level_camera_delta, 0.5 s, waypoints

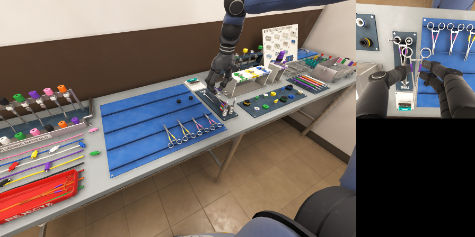R 197 396 621, -2 100 1, -91 -1 -42, 19, tips 0 -21 177, 15 22 178, -15 19 178. Base. Head -14 44. Camera 538, 0 70 71, 100 0 0

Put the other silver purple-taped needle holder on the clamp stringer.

R554517498500501499486t500511496i500491497m500493497 B500500500 E501500
